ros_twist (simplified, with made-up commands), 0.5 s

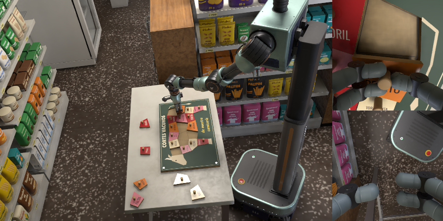R 218 -237 898, -4 4 -100, -51 86 6, 18, tips 0 -18 129, 12 17 131, -12 17 130. L 554 165 851, -4 -8 -100, 62 -78 4, 2, tips 0 11 129, 12 -10 130, -12 -7 130. Base. Camera -312 1436 2375, 43 -57 -70, -86 -50 -12

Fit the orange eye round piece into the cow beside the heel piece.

right_twist: {linear: {x: 0.000, y: 0.000, z: 0.000}, angular: {x: 0.00, y: 0.00, z: 0.00}}
right_gripper: {position: 0.018}
right_thumb: {thumb_x: 0.000, thumb_y: 0.000, thumb_z: 0.000}
right_index: {index_x: 0.000, index_y: 0.000, index_z: 0.000}
right_middle: {middle_x: 0.000, middle_y: 0.000, middle_z: 0.000}
left_twist: {linear: {x: -0.001, y: -0.004, z: -0.017}, angular: {x: 0.16, y: -0.06, z: 0.00}}
left_gripper: {position: 0.000}
left_thumb: {thumb_x: 0.000, thumb_y: 0.000, thumb_z: 0.000}
left_index: {index_x: 0.000, index_y: 0.000, index_z: 0.000}
left_middle: {middle_x: 0.000, middle_y: 0.000, middle_z: 0.000}
cmd_vel: {linear: {x: 0.000, y: 0.000}, angular: {z: 0.000}}
